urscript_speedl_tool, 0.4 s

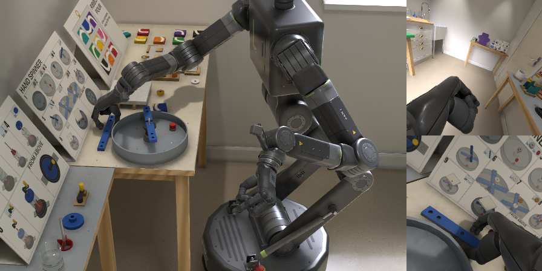R -332 1146 1706, 0 100 0, -100 0 6, 35, tips 15 22 125, 24 72 126, 7 72 125, -10 40 66, -21 39 59. L 86 997 1102, -75 57 -33, -40 0 92, 0, tips 21 -44 81, 17 -48 124, 6 -44 74, -10 -41 66, -22 -39 60. Base. Camera 1162, 0 57 82, 100 0 0

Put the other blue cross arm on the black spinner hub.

speedl(in_tool([0.000, -0.001, 0.001, 0.00, 0.00, 0.00]), a=5) # right
rq_move(196) # right
set_thumb([-0.001, 0.014, 0.000]) # right
set_index([0.000, -0.023, 0.000]) # right
set_middle([0.000, -0.023, 0.000]) # right
set_ring([0.000, 0.000, 0.000]) # right
set_little([0.000, 0.000, 0.000]) # right
speedl(in_tool([0.000, 0.000, 0.000, 0.00, 0.00, 0.00]), a=5) # left
rq_move(255) # left
set_thumb([0.000, 0.000, 0.000]) # left
set_index([0.000, 0.000, 0.000]) # left
set_middle([0.000, 0.000, 0.000]) # left
set_ring([0.000, 0.000, 0.000]) # left
set_little([0.000, 0.000, 0.000]) # left
set_base([0.000, 0.000, 0.000])
